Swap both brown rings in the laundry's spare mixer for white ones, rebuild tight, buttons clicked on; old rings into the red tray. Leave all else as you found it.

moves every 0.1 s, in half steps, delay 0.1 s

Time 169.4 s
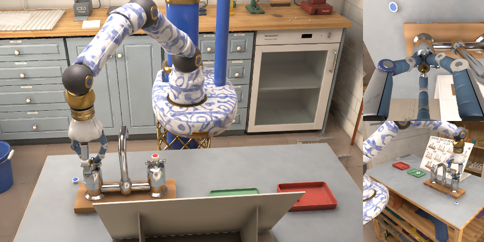C530 R432660467500600500590500456028t500486645i513506644m467519646e467574538

hold
R500484500
R500468500
R501454502
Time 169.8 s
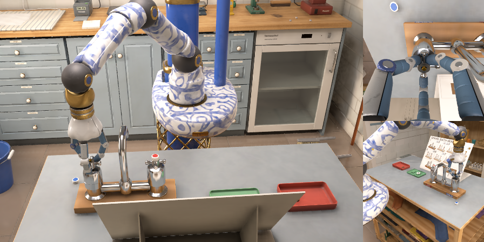C530 R432658467500600500590500456028t500486645i513506644m467519646e467574538

R501448502
R494458505
R484478512t500508496i489497495m514491496
R466500527t500510495i487496493m516489495
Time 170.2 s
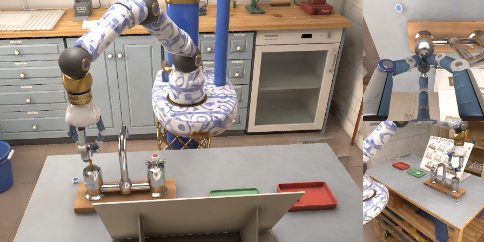C530 R431649468500600500590500456028t500486645i513507644m467519646e468572540

R451518541t500511494i485495492m518488494
R440534550m519489494
R434546553
R434554553
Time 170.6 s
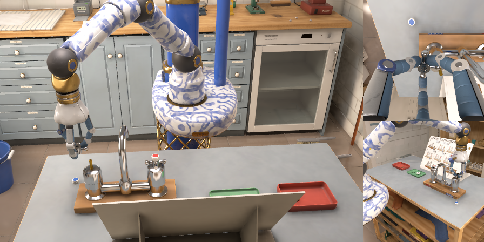C530 R422653476500600500590500456028t500487645i513507644m466518646e464571544

R436558552
R440562550
R442568550
R445574543
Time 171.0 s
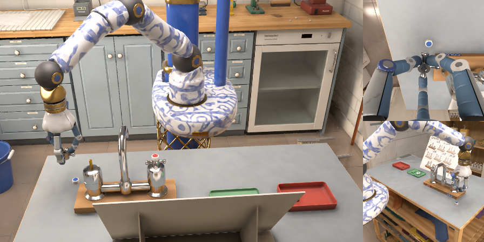C530 R407668489501600500590499456028t500487645i512507644m466518646e456574547

R455578536t500510495m520491493
R468574526
R481564516
R492546506
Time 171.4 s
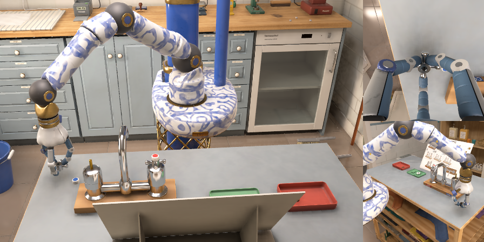C530 R398685496501600500590499456028t500487645i513507644m467519646e448581547

R498528501t500507497i489496495m515492496
R502512499t500503499i496498498m505497499
R502502499t500499500i501500500m499500500
Rt500499500i501501500m499501500
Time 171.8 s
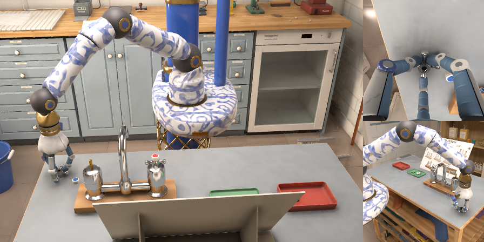C530 R398690496500600500590500456029t500486645i513507644m466519646e446584546

Rt500498500i501501500m499501500
R500500500t500498500i502502500m499501500
Rt500492500i507505500m495503500
Rt500480500i515509501m490506500
Rt500477501i519511502m487508500
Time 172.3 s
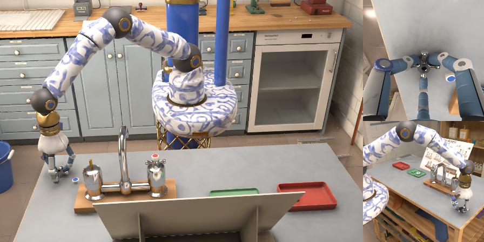C530 R398690496500600500590500456040t500480645i518510645m462521646e446584546

Rt500482501m491505500
Ri509505501m497502500
Rm501499500
Ri502501500m503498500
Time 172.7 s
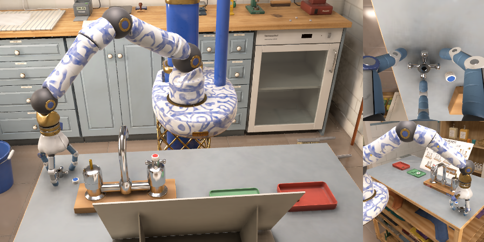C530 R398690496500600500590500456074t500459646i535520647m453527646e446584546

Rm504498500
Rm504498500
Rm504498500
Rm504498500
R500496500m505498500
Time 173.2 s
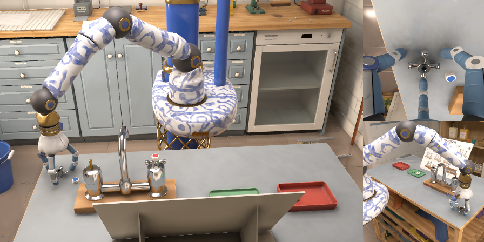C530 R398690496500600500590500456072t500459646i536520646m457525646e446584546

R500482500m505497500
R502464499t500502500i498499500m502499500
R505440497m504497500
R512422492t500502500m504497500
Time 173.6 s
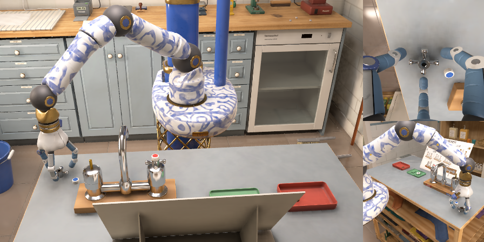C530 R398686496500600500590500456068t500459646i535520646m462522646e447582547

R527414478
R541414465t500503500i496498500m503499500
R552424456t500508499i490494498m509495498
R558432450t500500501i499500500m501500500
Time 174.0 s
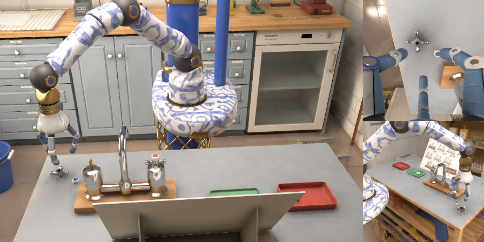C530 R403668492500600499590500456062t500461646i533519647m465520647e453575549

R565440445t500498500i503501500
R570448443i505503501m497502501
R571456440
R571466440
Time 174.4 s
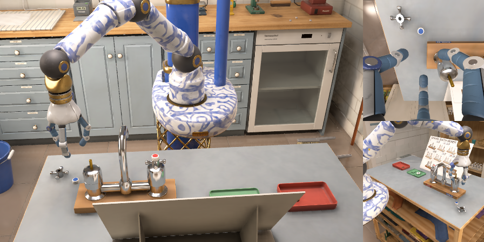C530 R417655480500600500590500456059t500462646i532518646m467519646e462571545

R565480445
R552496456
R532516474
R513534490500502500500
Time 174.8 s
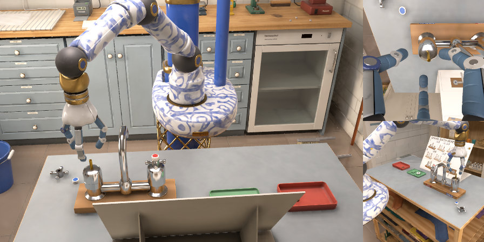C530 R430650469500600500590500456060t500462646i533519647m467519647e467572540

R503554496
R499566498t500502500i498499500m502498500
R500558500t500504500i496497500m504497500
R500540500t500504500
